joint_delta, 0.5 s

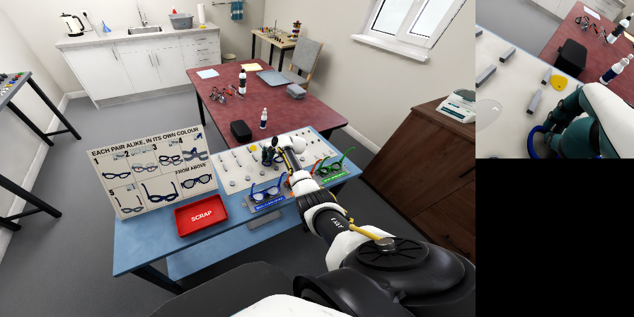R joints 31 25 56 41 -53 -15, 588 -413 27, 6 18 -98, 100 -3 5, 0, tips 14 39 124, 23 54 126, 5 54 125, -10 43 56, -22 42 51. Torso joints 462. Base. Head -23 47. Camera 65 -36 714, 63 -26 -73, -39 -92 0

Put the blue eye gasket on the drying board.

R504498483504509489500t504522491i498487495m500490494r500500500l500500500 B500500500
